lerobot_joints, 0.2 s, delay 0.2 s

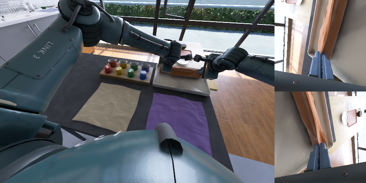R joints 85 48 -88 98 52 -64 -31, 620 -224 853, 68 1 -74, 74 0 68, 2. L joints 108 2 -119 78 67 -57 -2, 620 -27 855, 68 -1 -73, -73 1 -68, 2. Torso joints 252. Base. Head 14 49. Camera 105 19 1177, 64 16 -75, 25 -97 0
{"right_j1.pos": 85.5, "right_j2.pos": 47.7, "right_j3.pos": -87.6, "right_j4.pos": 98.3, "right_j5.pos": 51.7, "right_j6.pos": -63.7, "right_j7.pos": -30.9, "right_grip.pos": 2, "left_j1.pos": 107.7, "left_j2.pos": 2.5, "left_j3.pos": -118.9, "left_j4.pos": 78.3, "left_j5.pos": 67.2, "left_j6.pos": -57.5, "left_j7.pos": -1.7, "left_grip.pos": 2, "t1.pos": 251.9, "forward.pos": 0.0, "left.pos": 0.0, "turn_left.pos": 0.0, "pan.pos": 14.3, "tilt.pos": 48.7}

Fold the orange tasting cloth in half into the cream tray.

{"right_j1.pos": 82.7, "right_j2.pos": 50.6, "right_j3.pos": -88.4, "right_j4.pos": 104.4, "right_j5.pos": 46.1, "right_j6.pos": -63.3, "right_j7.pos": -25.8, "right_grip.pos": 0, "left_j1.pos": 107.2, "left_j2.pos": 3.3, "left_j3.pos": -120.3, "left_j4.pos": 85.0, "left_j5.pos": 61.3, "left_j6.pos": -58.7, "left_j7.pos": 6.5, "left_grip.pos": 0, "t1.pos": 251.9, "forward.pos": 0.0, "left.pos": 0.2, "turn_left.pos": 0.0, "pan.pos": 14.5, "tilt.pos": 48.6}
